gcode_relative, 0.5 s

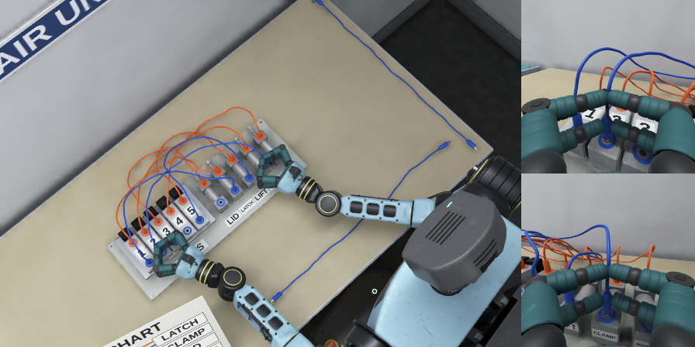R 576 -67 92, 100 9 2, 9 -100 1, 0, tips 19 -6 109, 19 7 109, -19 10 108, -19 -12 108. L 628 279 90, 97 23 -2, 23 -97 0, 0, tips 19 6 109, 19 -7 109, -19 -12 108, -19 10 108. Base. Camera 130 343 1703, 24 -22 -94, -76 -64 -4

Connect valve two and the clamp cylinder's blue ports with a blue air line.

T1 G91 G1 X2.1 Y0.2 Z-1.2 A0.0 B2.7 C0.0 S14.6
T1 M100 (thumb) 0.0 -11.2 1.7
T1 M100 (index) 0.0 13.1 3.3
T1 M100 (middle) 0.0 8.7 3.5
T1 M100 (ring) 0.0 -6.5 3.5
T2 G91 G1 X1.6 Y1.2 Z-1.2 A-0.4 B2.5 C0.3 S14.3
T2 M100 (thumb) 0.0 11.9 1.7
T2 M100 (index) 0.0 -12.4 2.6
T2 M100 (middle) 0.0 -6.6 3.2
T2 M100 (ring) 0.0 8.2 3.1
